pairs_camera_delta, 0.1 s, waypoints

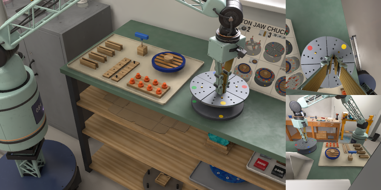R 326 -29 1481, 3 78 62, -83 37 -42, 7. Base. Camera 1025, -4 -78 -62

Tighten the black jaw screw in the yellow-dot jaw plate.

position x=+0 y=+0 z=+0 rotation rx=+1.1 ry=+23.4 rz=+18.5 grip=-7 | base forward=+0 left=+0 turn_left=+0.0
